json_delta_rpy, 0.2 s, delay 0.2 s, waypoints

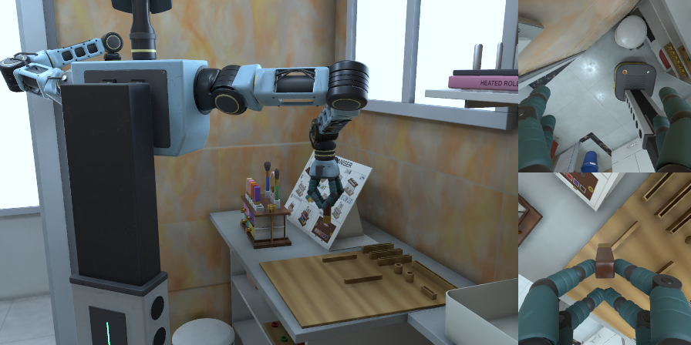R 335 -409 187, 0 -2 -100, -16 -99 2, 14, tips 18 -15 131, 19 16 131, -19 5 130, -19 -6 130. L 353 335 451, 0 0 -100, 0 -100 0, 112, tips 19 66 131, 19 -66 131, -19 -66 131, -19 66 131. Base. Camera -952 -696 568, 91 35 -21, 36 -93 -1

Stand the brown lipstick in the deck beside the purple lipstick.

{"right": {"position": {"x": 20.8, "y": 73.1, "z": 26.0}, "rotation": {"roll": 0.1, "pitch": 0.3, "yaw": 19.0}, "grip": 0.00, "thumb": {"thumb_x": 0.0, "thumb_y": 8.0, "thumb_z": -2.7}, "index": {"index_x": 0.0, "index_y": -13.3, "index_z": -5.3}, "middle": {"middle_x": 0.0, "middle_y": -10.7, "middle_z": -5.6}, "ring": {"ring_x": 0.0, "ring_y": 11.0, "ring_z": -5.6}}, "left": {"position": {"x": 0.0, "y": -0.5, "z": 0.1}, "rotation": {"roll": -0.1, "pitch": -0.1, "yaw": 0.0}}, "base": {"forward": 0.1, "left": -0.1, "turn_left": 0.0}}
